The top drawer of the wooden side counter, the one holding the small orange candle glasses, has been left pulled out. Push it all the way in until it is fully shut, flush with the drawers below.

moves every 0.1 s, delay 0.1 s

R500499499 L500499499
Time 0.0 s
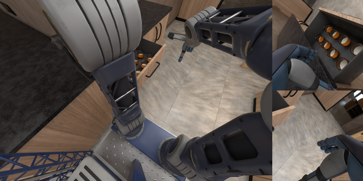C559 R564588357500600500557500582081t513490603i518589604m503590605r489590602e550520255 L460602365500600500443500418081t513510603i518411604m503411605r489410602e487519287

R500502502501497500500
R500506506501493501500
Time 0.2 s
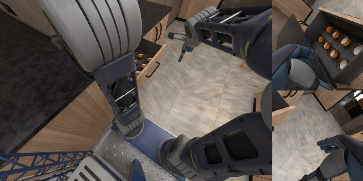C559 R564588357500600501555499583081t513490603i518589604m503590605r489590602e551520255 L461602365500600500443500418081t513510603i518411604m503411605r489410602e487519287

R500512511502489502500
R500518516504485503500
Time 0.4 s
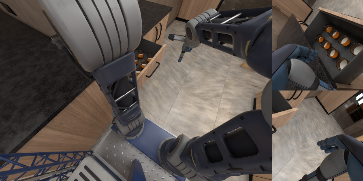C559 R564590359499600501551500586081t513490603i518589604m503590605r489590602e551520256 L461602365500600500443500418081t513510603i518411604m503411605r489410602e487519287

R499523518506483503500
R498527520507482502500
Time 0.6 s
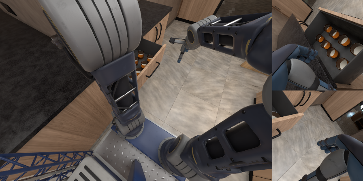C559 R564595363496600504540498592081t513490603i518589604m503590605r489590602e554520259 L461602365500600500443500418081t513510603i518411604m503411605r489410602e487519287

R497530520508483502500
R497531518509483503500
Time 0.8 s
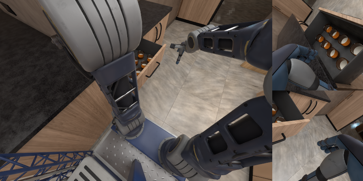C559 R564601368494599509527493596081t513490603i518589604m503590605r489590602e559522263 L461602365500600500443500418081t513510603i518411604m503411605r489410602e487519287

R496532515509483503500
R496532513510484502500
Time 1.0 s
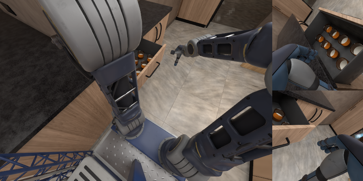C559 R563608372490599514515487598081t513490603i518589604m503590605r489590602e565524268 L461602365500600500443500418081t513510603i518411604m503411605r489410602e487519287

R495532511511485502500
R494532510512485503500
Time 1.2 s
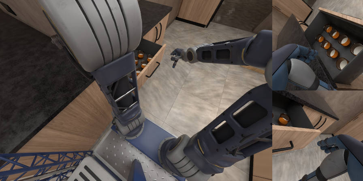C559 R562617376486597522501478597081t513490603i518589604m503590605r489590602e575530275 L460602365500600500443500418081t513510603i518411604m503411605r489410602e487519287

R493533508513486503500
R492532507514487503500
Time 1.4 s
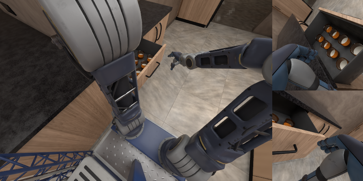C559 R561623378482595528493471595081t513490603i518589604m503590605r489590602e579532278 L461602365500600500443500418081t513510603i518411604m503411605r489410602e487519287

R491530506514487503500
R491530506515487503500
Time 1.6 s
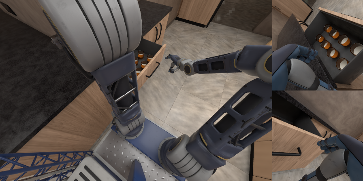C559 R559629379478591535485461591081t513490603i518589604m503590605r489590602e585538283 L460602365500600500443500418081t513510603i518411604m503411605r489410602e487519287

R491528506515488503500e525536526
R489527505515489503500e523539525
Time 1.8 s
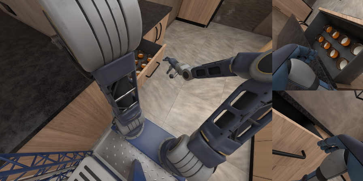C559 R557636381472586543477451584081t513490603i518589604m503590605r489590602e592545289 L460602365500600500443500418081t513510603i518411604m503411605r489410602e487519287

R488525506516489503500
R488523507516490504500
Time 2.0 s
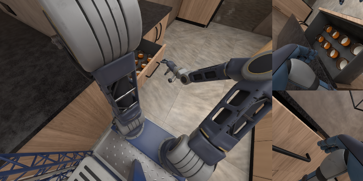C559 R553643383465578552470438573081t513490603i518589604m503590605r489590602e599558296 L460602365500600500443500418081t513510603i518411604m503411605r489410602e487519287

R487519508516490504500
R487516509516491503500
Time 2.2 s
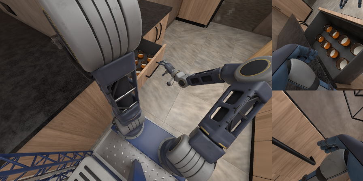C559 R551646385460572556468432565081t513490603i518589604m503590605r489590602e602563298 L460602365500600500443500418081t513510603i518411604m503411605r489410602e487519287

R487512510514492503500
R487508510510494503500
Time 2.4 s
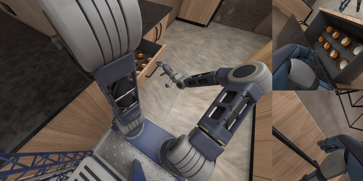C559 R548649387455565562465424555081t513490603i518589604m503590605r489590602e604573302 L460602365500600500443500418081t513510603i518411604m503411605r489410602e487519287

R487503509506496502500
R486500509
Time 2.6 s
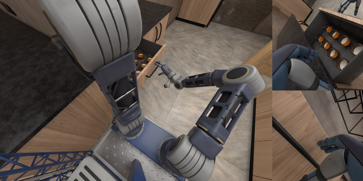C559 R545651390451559564464419547081t513490603i518589604m503590605r489590602e605581306 L460602365500600500443500418081t513510603i518411604m503411605r489410602e487519287

R482499511501500500500
R475499515
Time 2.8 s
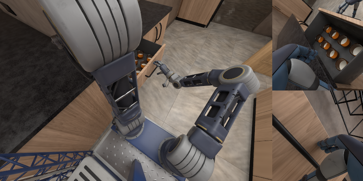C559 R543651392451559564464419546081t513490603i517588605m503590605r489590602e604581307 L460602365500600500443500418081t513510603i518411604m503411605r489410602e487519287

R469499520
R463499524
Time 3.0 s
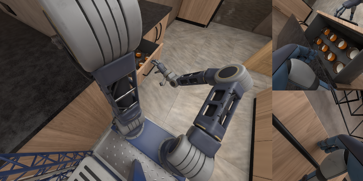C559 R535651397451558565465419546081t513490603i517588605m503590605r489590602e599584312 L460602365500600500443500418081t513510603i518411604m503411605r489410602e487519287

R460499526
R458499526i501502499
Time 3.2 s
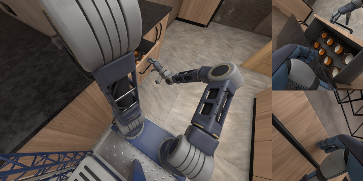C559 R529651401450558565465419546081t513490603i517588604m503590605r489590602e596585314 L460602365500600500443500418081t513510603i518411604m503411605r489410602e487519287

R458499526
R458499526
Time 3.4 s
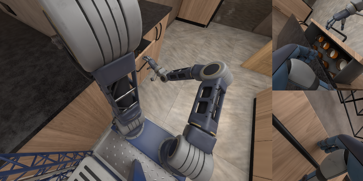C559 R521651407451558565465419546081t513490603i517588604m503590605r489590602e590587319 L460602365500600500443500418081t513510603i518411604m503411605r489410602e487519287

R461499525
R464499522
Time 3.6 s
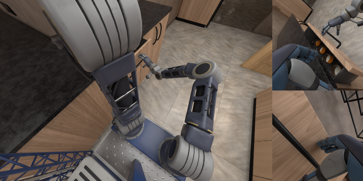C559 R510651414451558564465419546081t513490603i518589604m503590605r489590602e580591325 L460602365500600500443500418081t513510603i518411604m503411605r489410602e487519287

R470498518
R475498515
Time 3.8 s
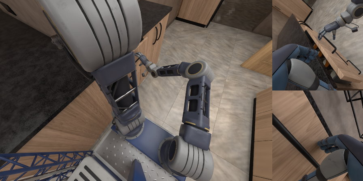C559 R505651418451558564465419547081t513490603i518589604m503590605r489590602e577592326 L460602365500600500443500418081t513510603i518411604m503411605r489410602e487519287

R481499512
R486499509
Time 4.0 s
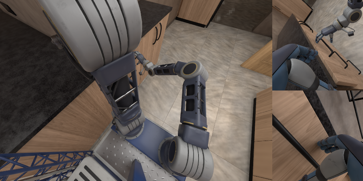C559 R500651421451559564465419547081t513490603i518589604m503590605r489590602e573594328 L460602365500600500443500418081t513510603i518411604m503411605r489410602e487519287

R490499506
R492499504i500501499
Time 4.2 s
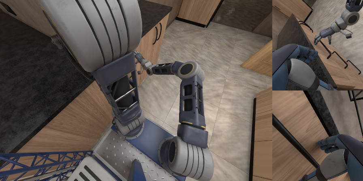C559 R498651423451559564465419547081t513490603i518589604m503590605r489590602e570596329 L460602365500600500443500418081t513510603i518411604m503411605r489410602e487519287

R494499503i500500499
R495499502i500499500
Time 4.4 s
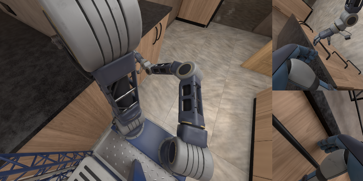C559 R496651424451558564465419547081t513490603i518589604m503590605r489590602e568597330 L460602365500600500443500418081t513510603i518411604m503411605r489410602e487519287

R496499502i500498501
R496499502i500496502
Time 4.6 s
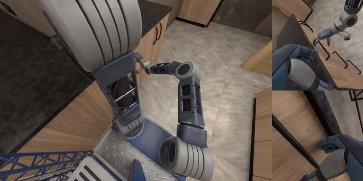C559 R495651425451558565465419546081t513490603i517588604m503590605r489590602e567597330 L460602365500600500443500418081t513510603i518411604m503411605r489410602e487519287

Ri500495502
Ri500495502
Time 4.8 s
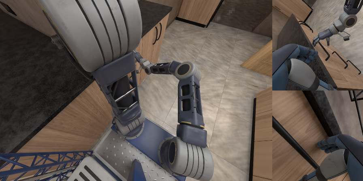C559 R495650425451558565465418546081t513490603i517586605m503590605r489590602e567597330 L460602365500600500443500418081t513510603i518411604m503411605r489410602e487519287

Ri501494501
hold
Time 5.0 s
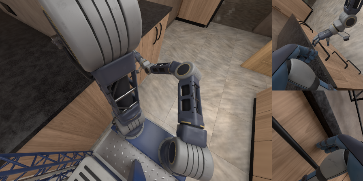C559 R495650425450558565465418546081t513490603i517583606m503590605r489590602e567597330 L460602365500600500443500418081t513510603i518411604m503411605r489410602e487519287

hold
R503500496i501500500
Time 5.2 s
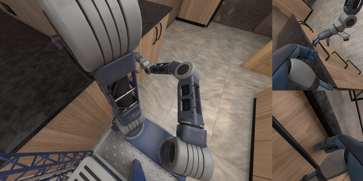C559 R495650425451558565465419546081t513490603i518579606m503589605r489590602e566597330 L460602365500600500443500418081t513510603i518411604m503411605r489410602e487519287

R509500492i500507499
R520499487i500509498
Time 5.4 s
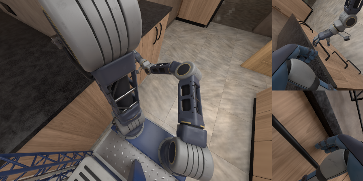C559 R496651424451558564465419547081t513490603i518580606m503590605r489590602e567597330 L460602365500600500443500418081t513510603i518411604m503411605r489410602e487519287

R528499481i500508498
R532498478
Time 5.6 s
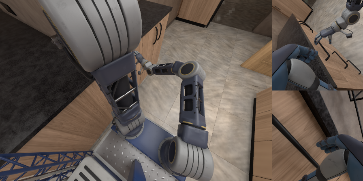C559 R501651421451559565464419547081t513490603i518586605m503590605r489590602e570595329 L460602365500600500443500418081t513510603i518411604m503411605r489410602e487519287

R533498477
R530499479
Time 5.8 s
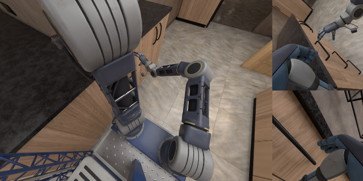C559 R509650415451559565464419547081t513490603i518589604m503590605r489590602e579590325 L460602365500600500443500418081t513510603i518411604m503411605r489410602e487519287

R524499483
R517499488
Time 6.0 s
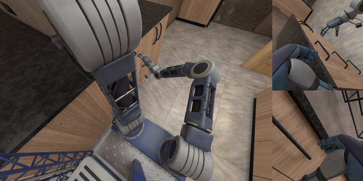C559 R514651412451559565464419547081t513490603i518589604m503590605r489590602e582589324 L460602365500600500443500418081t513510603i518411604m503411605r489410602e487519287

R511499492 L499499499
R505499496
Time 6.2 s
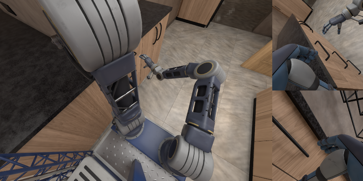C559 R517650410451559565465419547081t513490603i518589604m503590605r489590602e585588322 L460602365500600500443500418081t513510603i518411604m503411605r489410602e487519287

R501499498
hold
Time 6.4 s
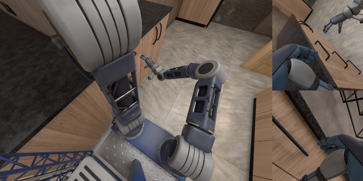C559 R518651409451559564464419547081t513490603i518589604m503590605r489590602e586588322 L460602365500600500443500418081t513510603i518411604m503411605r489410602e487519287

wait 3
R500498499
hold
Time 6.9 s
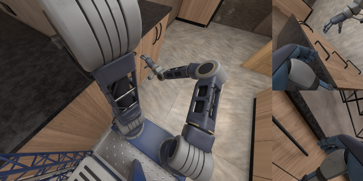C559 R518651409451559564464419547081t513490603i518589604m503590605r489590602e586588321 L460602365500600500443500418081t513510603i518411604m503411605r489410602e487519287

R499498499
hold
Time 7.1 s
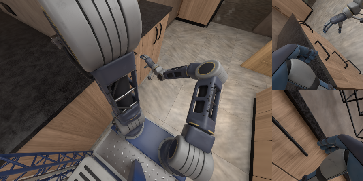C559 R518650409451559564464419547081t513490603i518589604m503590605r489590602e586587321 L460602365500600500443500418081t513510603i518411604m503411605r489410602e487519287

hold
hold
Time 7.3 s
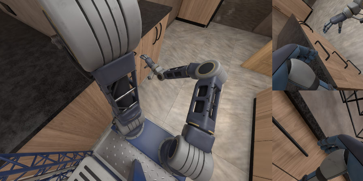C559 R518650409451559564464419547081t513490603i518589604m503590605r489590602e586587321 L460602365500600500443500418081t513510603i518411604m503411605r489410602e487519287

hold
hold
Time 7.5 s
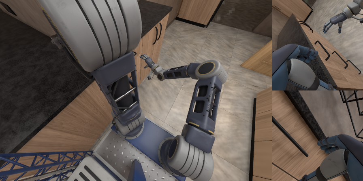C559 R518650409451559564464419547081t513490603i518589604m503590605r489590602e586587321 L460602365500600500443500418081t513510603i518411604m503411605r489410602e487519287

hold
hold
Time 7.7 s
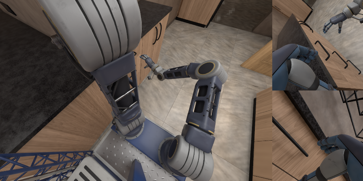C559 R518650409451559564464419547081t513490603i518589604m503590605r489590602e586587321 L460602365500600500443500418081t513510603i518411604m503411605r489410602e487519287

done
